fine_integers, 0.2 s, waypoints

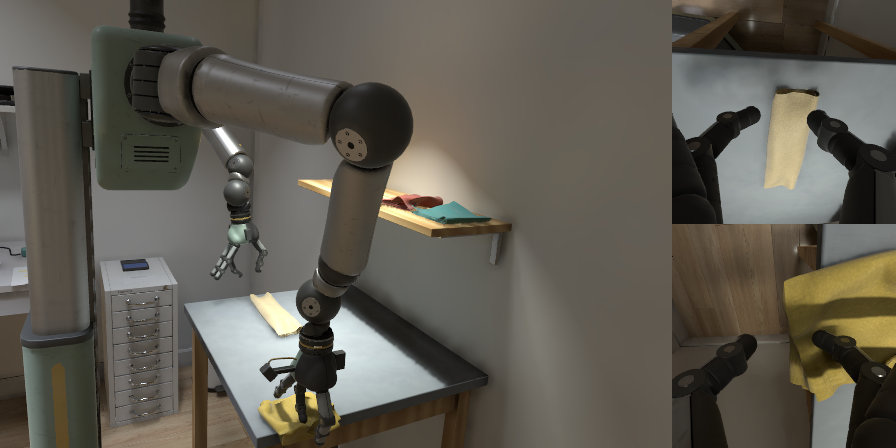R 291 -349 21, -1 -3 -100, -7 100 -3, 48, tips 0 -33 145, 23 103 129, 0 32 147, -23 103 129. L 344 302 93, 15 -8 -99, 99 8 15, 40, tips 0 30 145, 23 -100 132, 0 -28 147, -23 -100 131. Base. Camera -15 -1034 560, 42 88 -22, 91 -42 7
29114,-34918,2115,1136,-31288,522,4803,0,-3327,14497,2303,10287,12883,0,3247,14676,-2303,10260,12894,34408,30179,9252,20213,21809,679,4032,0,2967,14481,2303,-9990,13158,0,-2834,14654,-2303,-10050,13111,0,0,0

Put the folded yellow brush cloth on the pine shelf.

29087,-35007,1964,1124,-31282,618,4788,0,-3538,14496,2303,10280,12891,0,3346,14676,-2303,10265,12873,34425,30153,9259,20214,21809,681,4111,0,3081,14494,2303,-10272,12888,0,-2808,14652,-2303,-10324,12845,-49,-2,0
